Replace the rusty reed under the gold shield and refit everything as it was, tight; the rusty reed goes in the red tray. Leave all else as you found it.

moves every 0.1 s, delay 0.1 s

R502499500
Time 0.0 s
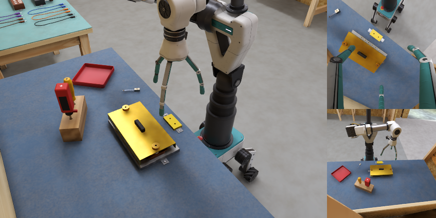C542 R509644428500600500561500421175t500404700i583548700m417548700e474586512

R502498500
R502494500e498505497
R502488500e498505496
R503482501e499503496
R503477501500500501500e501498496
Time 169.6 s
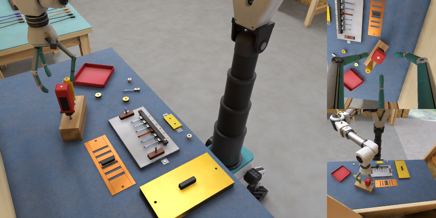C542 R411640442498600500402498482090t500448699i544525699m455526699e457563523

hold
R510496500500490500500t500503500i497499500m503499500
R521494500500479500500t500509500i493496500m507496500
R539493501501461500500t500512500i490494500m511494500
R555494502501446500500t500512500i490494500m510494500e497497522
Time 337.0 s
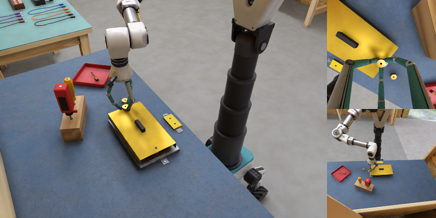C542 R463685460500600500441500581022t500482699i515508699m484508699e469606551

Rt500509497i489494496
hold
R502500500500498500500t500505499i494497498m505496498
R501499500500493500500t500499500i500499500m500499500
R501499500500478501500i501500500m499500500
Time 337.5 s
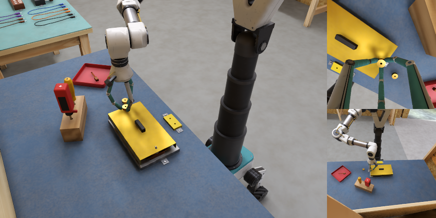C542 R463685460500600500443500582023t500482699i515508699m484508699e469606551

R501499500500457501500t500498500i501500500m498501500
R502499500500438500500t500498500i502501500e492485500
R502499500500427500500t500497500i502501500m498502500
R501498500500422500500t500497500i503502500m498502500
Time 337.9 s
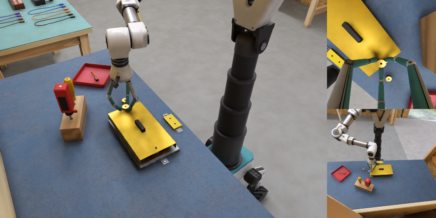C542 R463685460500600500412500547028t500479699i517509700m482509699e467602551

R502498499500421500500t500499500i503502500e491481500
R502498500500421500500m499501500
R502498500500421500500
R501499500500421500500t500499500
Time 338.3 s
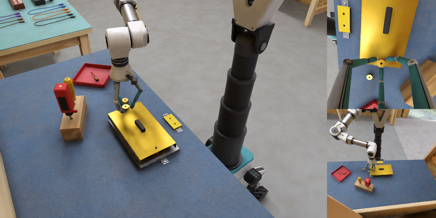C542 R463685460500600500404500473033t500477699i520511700m480511700e465598550

R501499500500420500500e494485499
R501499500500420500500
R501499500500420500500
R501499500500421500500e494484497
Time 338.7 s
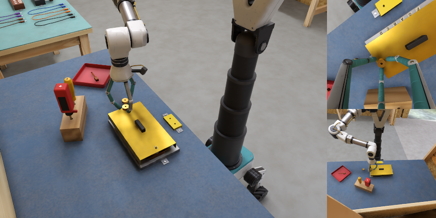C542 R463685460500600500470500405034t500476699i521511700m480511700e462592549

R501498500500421500500
R501498499500421500500
R502499499500421500500
R502499500500421500500e495485496
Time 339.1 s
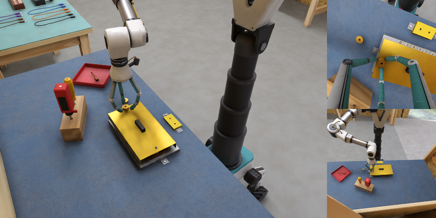C542 R463685460501600500554499416034t500476699i521511700m480511700e461588548

R502499500500420501500
R501498500500420501500
R501498500500420500500
R501498500500421500500e497487496
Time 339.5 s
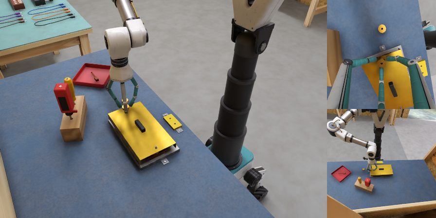C542 R463685460500600500597500477034t500476699i521511700m480511700e460584547

R502499500500421500500
R502499500500421500500
R502499499500421500500e497487496
R501499500500420500500
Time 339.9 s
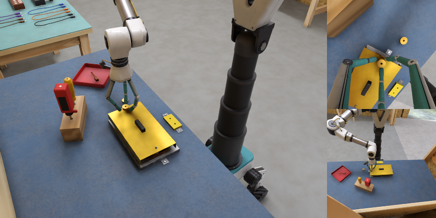C542 R463685460500600500580500560034t500476699i521511700m480511700e459580545

R501499499500420500500
R502499500500433500500
R502499500500457500500
hold
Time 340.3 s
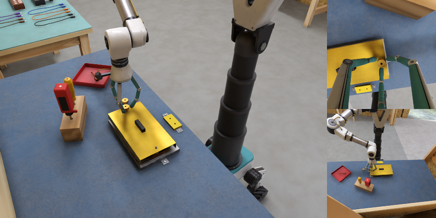C542 R463685460500600501507499600034t500476699i521511700m480511700e458577544

hold
hold
hold
R502499500500503500500t500502500i497499500m503499500
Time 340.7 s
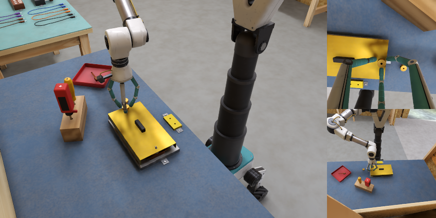C542 R463685460500600500489500599034t500476699i521511700m480511700e458576543

R502499500500506500500t500504500i495498500m504498500e500499502
R502499500500508500500t500504500i495497500m504498500
R501498500500509500500t500504500i495497500m504497500
R501498500500509500500t500504500i499499500m504497500
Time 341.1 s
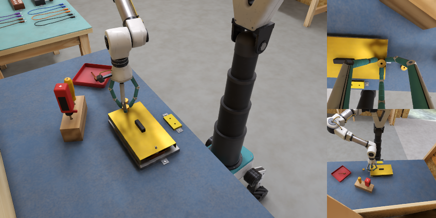C542 R463685460500600500493500600026t500480699i517510700m483510700e458576543

R501499500500513500500t500504500m500499500
R501499500500531500500t500503499i493497498m505497498
R501499500500551501500t500506497i487494495m511493495
R501499500500568501500m511493496e502510505
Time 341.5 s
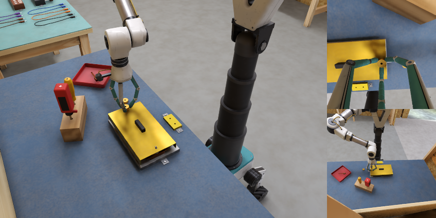C542 R463685460500600500509500600024t500482700i517508700m484510700e458577544

R502499500500575500500t500506498
R502498499500578500500i488496497
R501498499500578500500i488497497
R501498499500578500500e503511505
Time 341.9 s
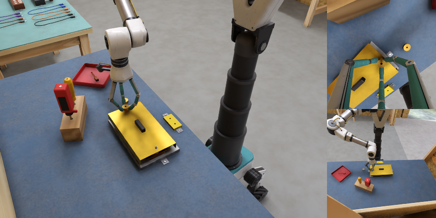C542 R463685460500600500576500565022t500482699i516507700m485509699e458580545

R501499500500578500500
R501499500500579500500i486496495m510493496
R501499500500579500500t500507498m511492496
R501499499500579500500t500508498i485495495m512491495e504512505
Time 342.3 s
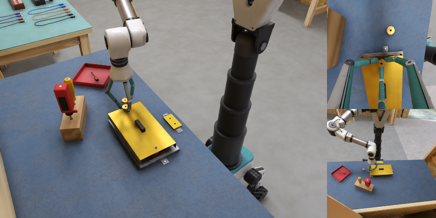C542 R463685460501600500599499484022t500483699i516508700m485509699e460584547

R501499499500578500500i485495495
R501498499501578500500i484495495m513492495
R501498499500579500500t500509498i483495495m514491495
R501499500500579500500t500509497e505514505
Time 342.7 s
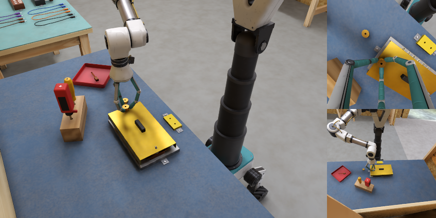C542 R463685460501600500552499415022t500483699i515508700m485509699e461588548

R501499500500579500500
R501499500500578500500
R501499500500578500500e505512504
R501499500500579500500
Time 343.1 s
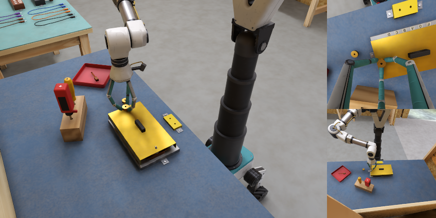C542 R463685460501600499468500405022t500483698i515508700m485509699e463593550

R501499500501579500500
R501499500500579500500
R501499500500578500500e507515503
R501499500500578500500
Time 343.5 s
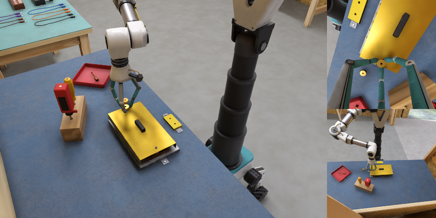C542 R463685460500600500407500463022t500483698i515508700m485509699e465598550

R501498500500578500500
R501499500500579500500e508515502
R502499500501575500500i483496495
R502499500501555500500
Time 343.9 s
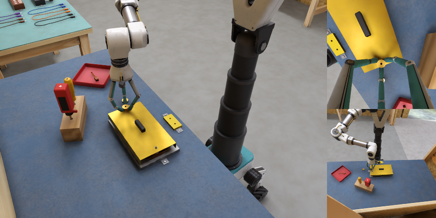C542 R463685460500600500412500547022t500483698i515508700m485508699e467603551

Rt500507498i486497495m513493495
R502499500500512501500t500505499i488498496m511494496
hold
Rm512494496
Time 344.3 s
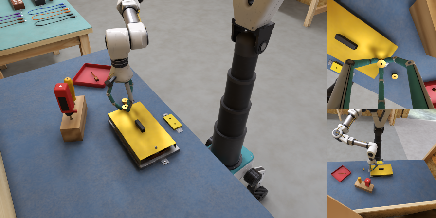C542 R463685460500600500443500582022t500483699i515509700m484509699e469606551

hold
R502499500500500500500
hold
hold
R502498501
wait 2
Rt500507498i486496495m513493495
Rt500508498i485495495m514493495
Rt500509497i483495494m516492494
hold
R502499500500498500500t500504499i491497498m508496498
R502499500500493500500t500499500i500499500m500499500
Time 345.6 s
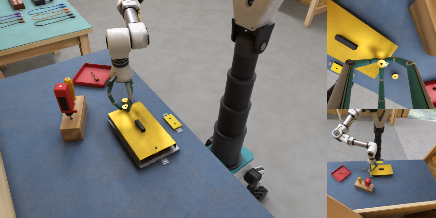C542 R463685460500600500443500582022t500483699i515509700m485509699e469606551

R502499500500478500500t500499500i501500500m499500500
R502499500500456500500t500498500i501501500m499501500
R501499500500437500500t500498500i501501500m498502500e491484501
R501498500500427500500t500498500i502501500m498502500
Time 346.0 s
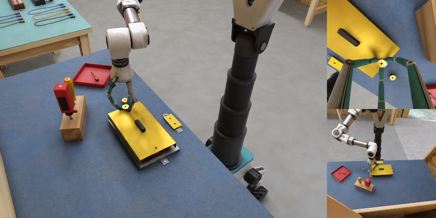C542 R464685460500600500428500570026t500481699i517510700m483509700e468605551

R501498500500423500500m498501500
R502498500500421500500t500499500i503501499m498501499
R502499500500421500500t500498501m499501500e492482499
R501499500500420500500m499501500
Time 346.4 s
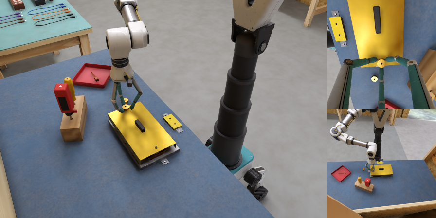C542 R464685460500600500401500484032t500478699i520511699m481511699e465599550

R501499500500421500500t500499500
R501499500500421500500
R502499500500421500500e494484498
R501498500500420500500
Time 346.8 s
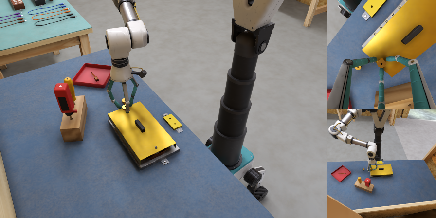C542 R464685460500600500440500420034t500477699i521511699m480512699e463595550

R501499500500420500500
R501499500500421500500
R501499500500421500500e495485496
R501498500500421500500
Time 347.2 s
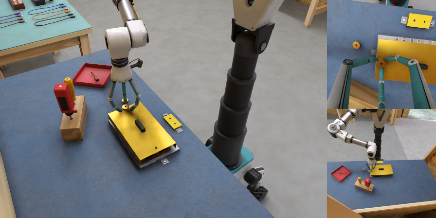C542 R464685460501600500524500403034t500477699i521511699m480512699e462590549

R501498499500420501500
R502499499500420500500
R502499500500420500500e496487496
R501498500500421500500
